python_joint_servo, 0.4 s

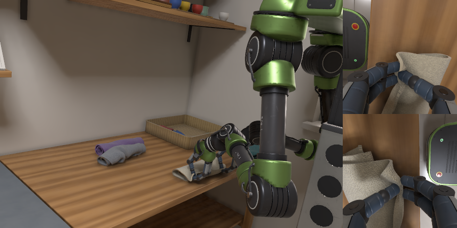R joints -51 -29 132 -42 -68 -126, 327 -70 26, 25 0 -97, -97 0 -25, 1, tips 0 -8 142, 12 9 144, -12 9 144. L joints -41 -30 133 -39 -65 -129, 347 104 29, 25 0 -97, 96 9 25, 0, tips 0 6 142, 12 -7 145, -12 -9 145. Torso joints 588. Base. Camera -292 1039 533, 63 -74 -23, -73 -67 13
right.servo_j([-0.886, -0.503, 2.306, -0.741, -1.195, -2.197])
right.gripper.move(0.001)
right.move_thumb(0.000, -0.008, 0.142)
right.move_index(0.012, 0.009, 0.144)
right.move_middle(-0.012, 0.009, 0.144)
left.servo_j([-0.708, -0.518, 2.323, -0.681, -1.126, -2.257])
left.gripper.move(0.000)
left.move_thumb(0.000, 0.006, 0.142)
left.move_index(0.012, -0.007, 0.145)
left.move_middle(-0.012, -0.009, 0.145)
torso.move(0.588)
base.move(0.000, 0.000, 0.000)

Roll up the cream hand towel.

right.servo_j([-0.889, -0.504, 2.308, -0.738, -1.202, -2.199])
right.gripper.move(0.000)
right.move_thumb(0.000, 0.002, 0.137)
right.move_index(0.012, 0.001, 0.141)
right.move_middle(-0.012, 0.001, 0.141)
left.servo_j([-0.718, -0.519, 2.324, -0.685, -1.145, -2.248])
left.move_thumb(0.000, -0.004, 0.137)
left.move_index(0.012, 0.001, 0.141)
left.move_middle(-0.012, 0.001, 0.141)
